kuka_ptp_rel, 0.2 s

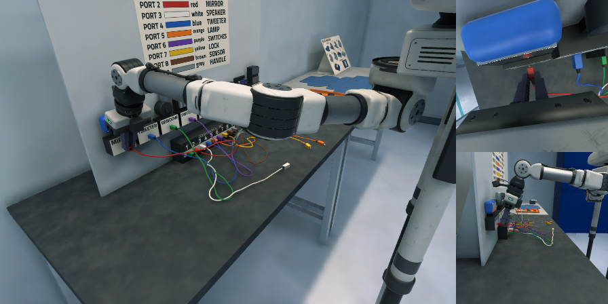R joints -71 99 87 67 -99 -74 3, 825 379 166, 37 0 -93, 0 -100 0, 12. Torso joints 646. Base. Camera 160 731 497, 56 -68 -47, -78 -62 -4

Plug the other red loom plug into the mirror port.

PTP_REL {A1 1.02, A2 -0.10, A3 -0.05, A4 -1.40, A5 0.10, A6 -0.18, A7 0.40}
GRIP(0.0)
